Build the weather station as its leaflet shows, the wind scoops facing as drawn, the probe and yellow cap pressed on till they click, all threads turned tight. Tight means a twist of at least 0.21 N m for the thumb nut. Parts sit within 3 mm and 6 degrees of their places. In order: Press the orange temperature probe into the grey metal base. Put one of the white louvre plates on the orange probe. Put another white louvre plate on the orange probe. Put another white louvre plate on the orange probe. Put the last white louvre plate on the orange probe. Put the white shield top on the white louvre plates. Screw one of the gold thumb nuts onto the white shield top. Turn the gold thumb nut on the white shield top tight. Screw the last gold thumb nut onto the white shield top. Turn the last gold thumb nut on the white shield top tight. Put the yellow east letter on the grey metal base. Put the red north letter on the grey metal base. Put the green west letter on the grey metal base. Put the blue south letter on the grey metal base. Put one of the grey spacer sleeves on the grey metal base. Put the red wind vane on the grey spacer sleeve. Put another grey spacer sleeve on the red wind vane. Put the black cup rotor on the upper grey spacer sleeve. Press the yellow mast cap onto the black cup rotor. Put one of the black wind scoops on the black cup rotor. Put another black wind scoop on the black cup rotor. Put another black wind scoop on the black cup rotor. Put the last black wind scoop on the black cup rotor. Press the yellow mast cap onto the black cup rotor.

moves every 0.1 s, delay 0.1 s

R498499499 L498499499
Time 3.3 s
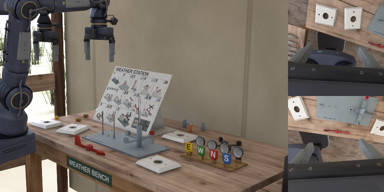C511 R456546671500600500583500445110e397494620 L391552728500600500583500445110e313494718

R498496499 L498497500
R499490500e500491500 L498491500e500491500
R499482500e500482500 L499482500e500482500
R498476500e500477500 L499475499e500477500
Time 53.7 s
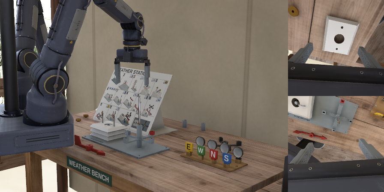C511 R491565648500600501587500451110e452475587 L384612750500600500441500420110e374478732

R532486445499542500500 L497510500501502500500
R529490449499539500500 L499503500
R521494462500529500500
R513497475500519500500
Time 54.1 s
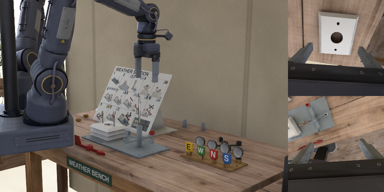C511 R504558626500600500544500410110e446474581 L381619750500600500435500424110e376483739

R505498489500509500500
R501499496
hold
R499500500499499499500
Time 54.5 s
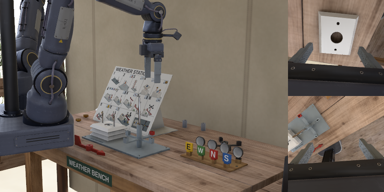C511 R508558619499600501526501404110e445474580 L381619750500600500435500424110e376483739

hold
hold
hold
hold
hold
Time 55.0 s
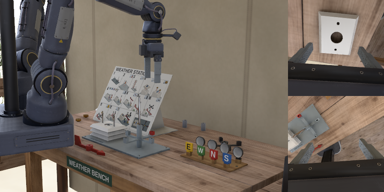C511 R508558619500600500527500404110e445474580 L381619750500600500435500424110e376483739

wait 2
L499508498
L499518498
L500527498
L500531499
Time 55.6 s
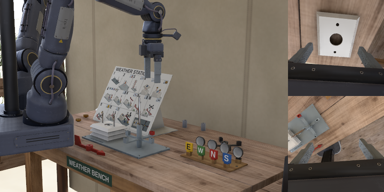C511 R508558619500600500527500404110e445474580 L381623750500600500435500424110e378485743

L499527499
L499518499
R498499499 L499508499
hold
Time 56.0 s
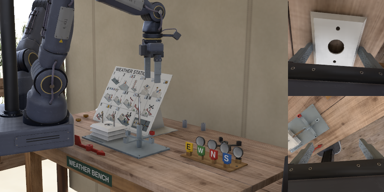C511 R508558620500600500527500404110e445474580 L381633749500600500435500424110e383496754

L500500500
hold
L500500500500500500460
L500500500500500500460
L499500500500500500460
hold
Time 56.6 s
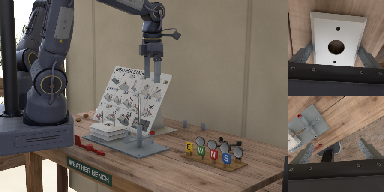C511 R508558620500600500527500404110e445474580 L381633749500600500435500424110e384497754

L499500499500500500490
L499500499500500500490
L499500499500500500490
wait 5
L500492499
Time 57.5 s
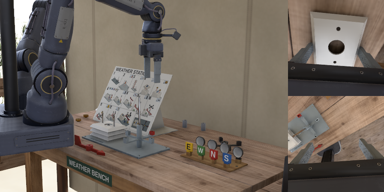C511 R508558620500600500527500404110e445474580 L381633749500600500435500424106e384497754

L502482498
L513470491500501500500
L525463482
L535463475500502500500
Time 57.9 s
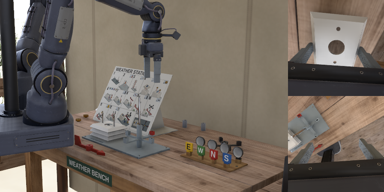C511 R508557620500600500527500404110e445474580 L385625747500600500434500425106e383490748

R500500499 L539465473e508470454
L543467470499502499500e497474457
L546468469500502499500e490480463
L550470466500502500500
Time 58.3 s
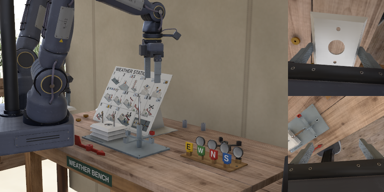C511 R508558620500600500527500404110e445473580 L402610736500600500433500426106e387477728

L552474465500502500500
L555478463499502499500
L555483462499503499500
L554488462499503499500
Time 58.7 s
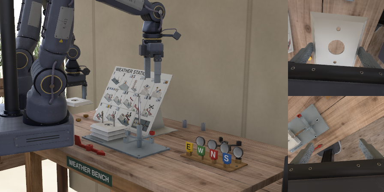C511 R508558619500600500527500404110e445473580 L424600722500600500431500428106e387472717

L555491462
L557495461499502499500
L556498462499503499500
L549502467
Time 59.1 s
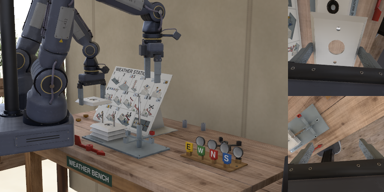C511 R508558619500600500527500404110e445473580 L447597706500600500428500431106e400473710

L538506474500502499500
L523512484
L509516494
L501512500
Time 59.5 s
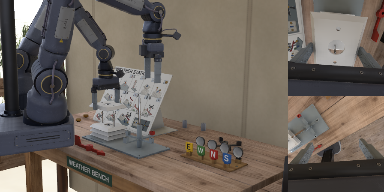C511 R508558619500600500527500404110e445473580 L461601697500600500426500432106e414478703

L498505501
hold
hold
hold
hold
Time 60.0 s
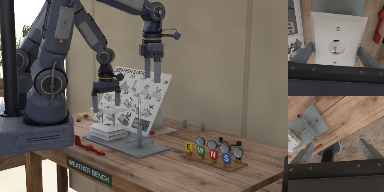C511 R508558619500600500527500404110e445473580 L461603697501600500426500432106e417479703

hold
L499500501
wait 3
L499506500
L499513500
L499517501e515509496
L499516501e514509496
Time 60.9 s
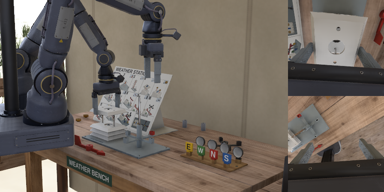C511 R508558619500600500527500404110e445473580 L461606697500600500426500432106e419481703

L499514500
L499514500
L499510500
L499507501
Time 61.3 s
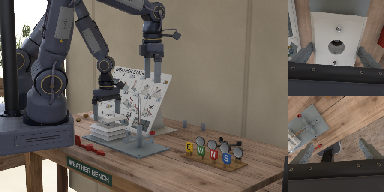C511 R508558619500600500527500404110e445473580 L461612697500600500426500432106e424484701

L499503500
hold
L499503500
hold
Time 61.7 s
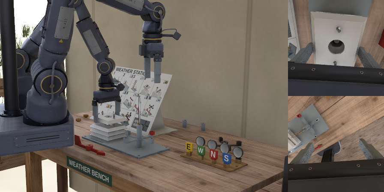C511 R508558619500600500527500404110e445473580 L461614697500600501426500432106e425485701

hold
L499500500
L499498500
L499500500
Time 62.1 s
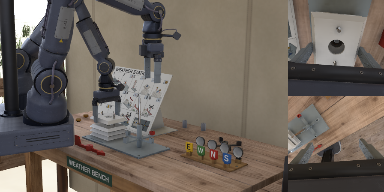C511 R508558619500600500527500404110e445473580 L461614697500600500426500432106e425485701

L499502500
L499503500
hold
hold
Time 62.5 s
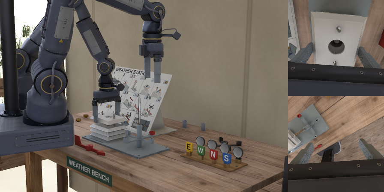C511 R508558619500600500527500404110e445473580 L461614697500600500426500432106e425485701

L499500500
L499498501
L499500501
L499502501
L500503500500500500500
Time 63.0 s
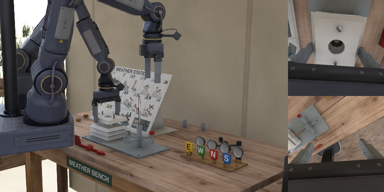C511 R508558619500600500527500404110e445473580 L461614697500600500427500432106e425485702

hold
hold
L500500500
L500498500
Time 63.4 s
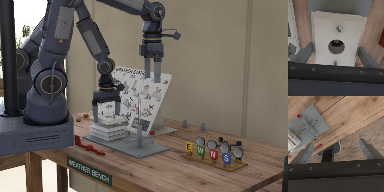C511 R508558619500600500527500404110e445473580 L460614697500600500427500432106e426485701

L500500500
L500502500
hold
hold
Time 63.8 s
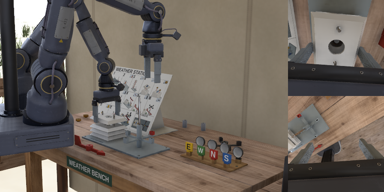C511 R508558619500600500527500404110e445473580 L461614697500600500427500432106e425485702

L499500500
L499498500
L499500500
L499502500
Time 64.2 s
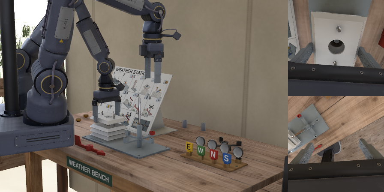C511 R508558619500600500527500404110e445473580 L461614697500600500427500432106e425485702

hold
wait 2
L499500500
L499498500
L499500500
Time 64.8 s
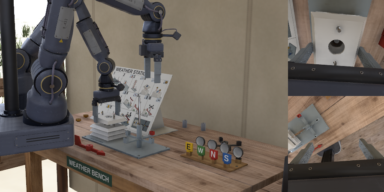C511 R508558619500600500527500404110e445473580 L461614697500600500427500432106e425485702

L499502500
hold
L499502500
hold
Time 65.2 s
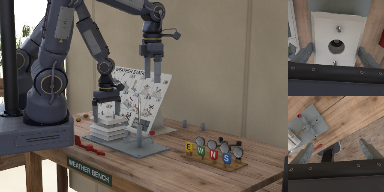C511 R508558619500600500527500404110e445473580 L461614697500600500427500432106e425485702

hold
L499500500
L499498500
L499499500
L499502500
L499503500
